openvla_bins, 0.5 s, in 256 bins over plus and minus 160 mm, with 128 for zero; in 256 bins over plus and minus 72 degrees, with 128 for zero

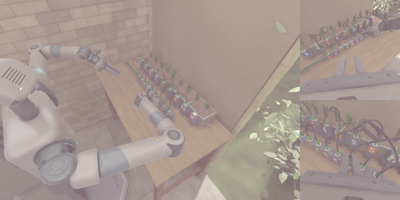R 76 -14 1128, 51 -8 86, 79 44 -43, 12. L -237 -195 1110, 75 44 49, 3 72 -69, 30. Base. Camera 885, -1 -69 -73

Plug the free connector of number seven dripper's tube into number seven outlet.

128 138 136 125 116 118 1 128 128 128 128 128 128 60 128 128 128
